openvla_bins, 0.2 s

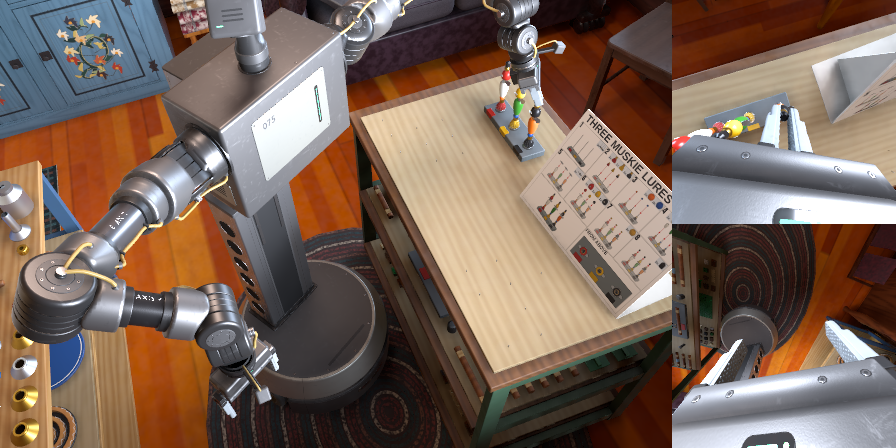R -164 320 1176, 9 60 80, -64 65 -41, 110. L 544 -337 1619, 47 59 66, -20 80 -57, 12. Base. Camera 1355, -9 -60 -80

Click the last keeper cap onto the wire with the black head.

128 128 128 128 128 128 255 128 128 128 128 128 128 0 128 128 128
